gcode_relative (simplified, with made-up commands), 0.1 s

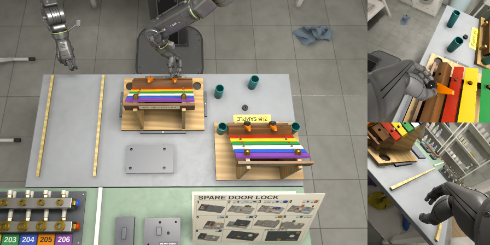R 449 -374 90, 10 0 -100, 98 20 10, 30, tips 13 18 104, 20 61 105, 5 61 106, -8 34 56, -18 33 50. L 506 48 95, 77 0 -64, 50 -63 60, 17, tips 13 -24 104, 19 -53 105, 5 -54 105, -9 -36 47, -18 -35 43. Base. Camera 1126 77 1246, -34 1 -94, 1 100 0

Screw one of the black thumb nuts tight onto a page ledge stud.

T1 G91 G1 X0.0 Y0.0 Z0.0 A0.0 B0.0 C0.0 S30.3
T2 G91 G1 X0.0 Y0.0 Z0.0 A-2.6 B0.3 C2.0 S16.3
T2 M100 (thumb) 0.0 5.0 1.0
T2 M100 (index) -0.1 -3.2 0.1
T2 M100 (middle) 0.0 -2.1 0.1
